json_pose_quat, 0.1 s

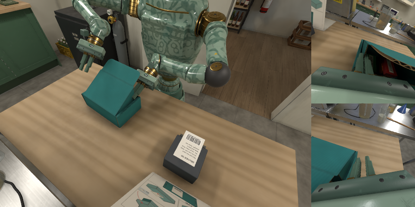R 570 -149 162, 78 15 -60, 41 -86 32, 14. L 522 105 98, 94 2 -35, 6 -99 11, 2. Base. Camera 836 442 550, -55 -38 -74, -58 81 2
{"right": {"position": [0.570, -0.149, 0.162], "rotation": [0.051, 0.855, 0.264, 0.443], "gripper": 0.014}, "left": {"position": [0.522, 0.105, 0.098], "rotation": [0.027, 0.820, 0.054, 0.569], "gripper": 0.002}, "base": [0.000, 0.000, 0.000]}

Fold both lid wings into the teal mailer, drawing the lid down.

{"right": {"position": [0.593, -0.133, 0.164], "rotation": [0.062, 0.849, 0.331, 0.409]}, "left": {"position": [0.522, 0.106, 0.099], "rotation": [0.028, 0.818, 0.054, 0.572], "gripper": 0.000}}
